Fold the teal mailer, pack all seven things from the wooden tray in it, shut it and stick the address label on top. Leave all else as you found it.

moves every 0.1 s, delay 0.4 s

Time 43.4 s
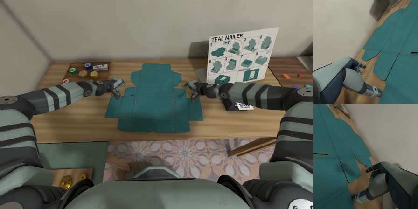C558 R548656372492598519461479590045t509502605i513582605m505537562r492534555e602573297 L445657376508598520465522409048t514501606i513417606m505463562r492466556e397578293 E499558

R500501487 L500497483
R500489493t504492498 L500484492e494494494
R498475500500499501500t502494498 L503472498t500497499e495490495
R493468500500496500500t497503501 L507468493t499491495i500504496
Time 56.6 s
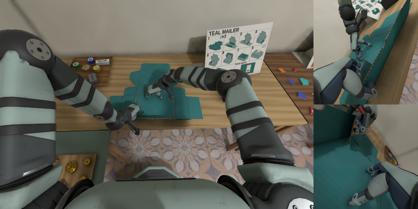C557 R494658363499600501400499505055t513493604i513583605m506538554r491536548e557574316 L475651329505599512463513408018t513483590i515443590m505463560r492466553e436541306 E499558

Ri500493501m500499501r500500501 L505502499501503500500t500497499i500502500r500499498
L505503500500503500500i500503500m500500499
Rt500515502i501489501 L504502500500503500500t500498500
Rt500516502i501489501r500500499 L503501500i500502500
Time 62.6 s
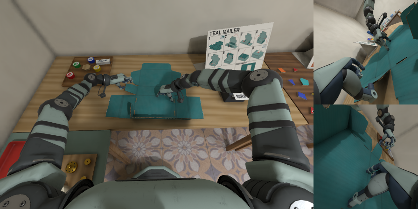C557 R511658363498600502405498532057t513491604i512584605m506536554r491535549e575571314 L459646380554581522424558470025t514485589i513433592m506463562r492466555e418596303 E499558

L534507499497500505500t501507502
L527506502495499512500t500504501
Rt499512503i500490502 L523510501494500516500t499503500
Rt499513503i500489502 L520514501494500517500
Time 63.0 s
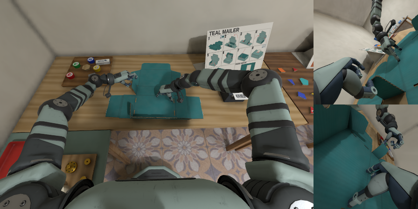C557 R510658363499600501405498532057t513491604i512585605m506537553r491536547e574571313 L472643379559577523428564472027t516487590i513433592m506463562r492466555e418593304 E499558

L518519501493500517500t498501500
L518522501493500516500
Rt500512503 L515527501494500515500
Rt500511502i501491502 L512528501495500513500t499500500
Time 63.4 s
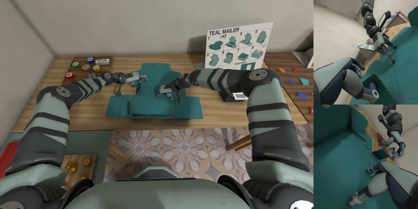C557 R510658363499600501405498532057t513491604i512585605m506537553r491536547e574571313 L480647379542589517417546468030t515490591i513433592m506463562r492466555e424581309 E499558

Rt500510502 L507519501
Ri501492502 L501506500499500503500t499500500
Rt500509502i501493502m500500501r500500501 L496494500499500502500
Rt500507502i501495501m500500502r500499502 L490480501499500502500
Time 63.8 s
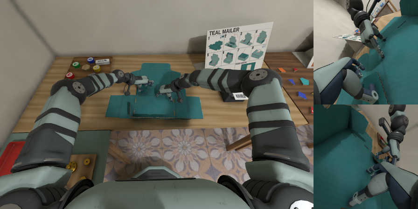C557 R510658363499600502405498532057t513491604i512585605m506537553r491536547e574571313 L486658380520598508409522465030t513490591i513433592m506463562r492466555e436581312 E499558

Rt499506502i500497501m500500503r500499502 L482473501499500502500
Rt499505502m500499503r500499503 L476477500499500502500
Rt499507502i500497501m500499503 L472482500499500502500t500499500
Rt500511503i501492502 L469486498499501502500
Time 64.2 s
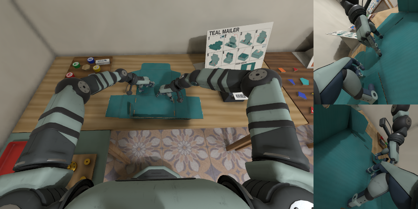C558 R510658363499600501405499532058t514490603i513584605m506537554r491536548e573570313 L484654379517598507408518464030t513490591i513433592m506463562r492466555e436575312 E499558

Rt500515503i501488502m500501499r500500499 L468490487499503501500e475484492
Rm500500498r500501498 L467493474499505500500
Rm500500497 L468495467500507499500
Rt499514503i500488502r500501498 L467497464500508498500
